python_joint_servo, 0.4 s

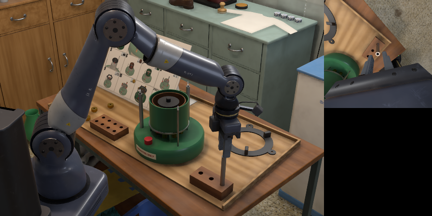R joints 66 36 81 0 64 -6, 255 -435 174, 0 0 -100, -86 -51 0, 28. Torso joints 505. Base. Camera -803 -616 946, 81 28 -51, 32 -95 -2
arm.servo_j([1.148, 0.624, 1.407, -0.003, 1.110, -0.107])
arm.gripper.move(0.028)
torso.move(0.505)
base.move(0.000, 0.000, 0.000)

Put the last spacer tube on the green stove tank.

arm.servo_j([1.145, 0.680, 1.440, -0.004, 1.021, -0.095])
